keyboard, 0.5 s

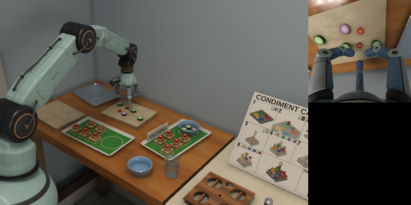R -108 801 1494, 0 100 0, -22 0 97, 28, tips 0 -22 132, 19 11 132, -19 11 132. Base. Camera 1663, 1 48 88, 100 -3 0

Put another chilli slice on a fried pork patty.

> f43 s1
